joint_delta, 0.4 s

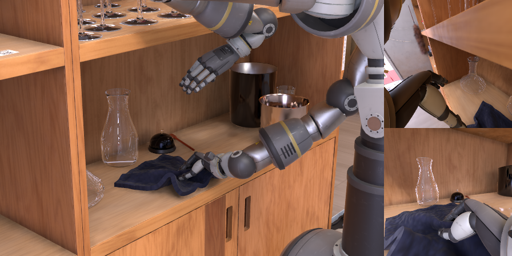R joints 23 -14 -48 44 -88 -47 159, 546 127 18, 64 44 -63, 72 -62 30, 8, tips 15 27 105, 18 45 106, 3 50 107, -10 69 102, -21 71 92. L joints 106 37 -123 143 -127 115 24, 428 195 315, 53 0 -85, -6 -100 -4, 81, tips 13 10 103, 18 -89 104, 3 -89 105, -11 -90 102, -24 -88 86. Torso joints 256. Camera -531 1321 718, 62 -71 -33, -75 -66 0

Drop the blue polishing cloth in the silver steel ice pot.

R491506508526511501478492t505543473i497473485m501484492r500491499l498497501 L501500500500501500500500
